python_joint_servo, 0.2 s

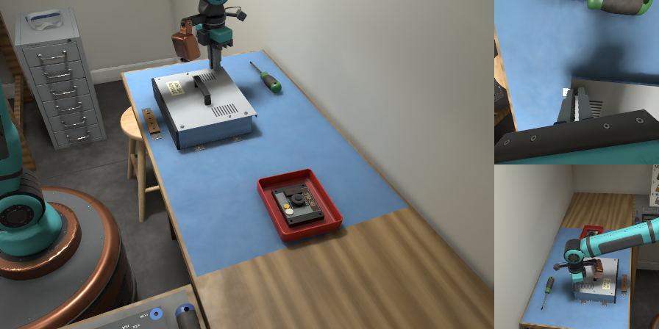R joints 2 3 104 0 73 168, 679 -22 71, 1 0 -100, 17 -99 0, 8. Camera 195 -957 633, 40 62 -67, 85 -52 3
arm.servo_j([0.035, 0.051, 1.811, 0.000, 1.269, 2.938])
arm.gripper.move(0.008)

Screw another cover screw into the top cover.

arm.servo_j([0.035, 0.054, 1.806, -0.003, 1.279, 2.730])
arm.gripper.move(0.023)
